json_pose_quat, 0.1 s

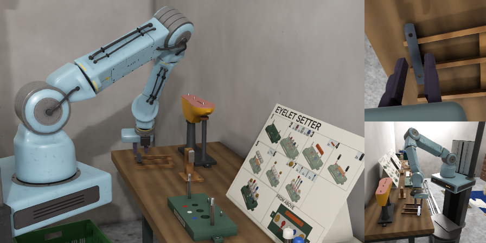R 543 171 844, 29 37 -88, 79 -62 0, 26. Base. Camera -543 -1035 1341, 71 67 -24, 69 -73 1
{"arm": {"position": [0.543, 0.171, 0.844], "rotation": [0.106, -0.873, -0.424, -0.218], "gripper": 0.026}, "base": [0.000, 0.000, 0.000]}

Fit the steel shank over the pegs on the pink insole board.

{"arm": {"position": [0.538, 0.175, 0.831], "rotation": [0.105, -0.875, -0.420, -0.218], "gripper": 0.023}}
